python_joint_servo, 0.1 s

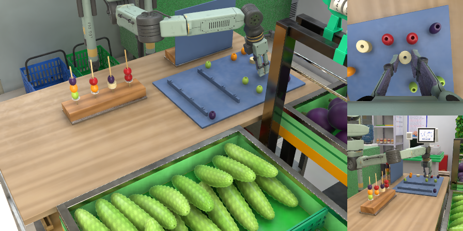R joints -2 102 -89 85 -75 75 -9, 621 474 49, -3 29 -96, 99 11 0, 30. Torso joints 588. Base. Camera 1928 -241 934, -76 21 -61, 27 96 -1
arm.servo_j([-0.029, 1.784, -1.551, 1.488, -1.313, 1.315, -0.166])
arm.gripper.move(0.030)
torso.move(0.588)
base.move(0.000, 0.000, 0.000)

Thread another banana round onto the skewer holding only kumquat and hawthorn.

arm.servo_j([0.019, 1.841, -1.489, 1.505, -1.255, 1.376, -0.176])
arm.gripper.move(0.026)
